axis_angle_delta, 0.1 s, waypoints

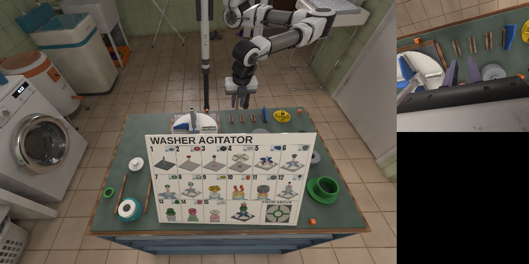R 671 -38 116, -6 0 -100, -1 100 0, 23. Base. Camera 1216 -167 627, -62 -5 -78, 0 100 -7

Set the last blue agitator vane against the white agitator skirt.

position: 0.0 7.7 -0.8; rotation: 0.03 1.00 -0.01 6.4
base: 0.0 0.0 0.0
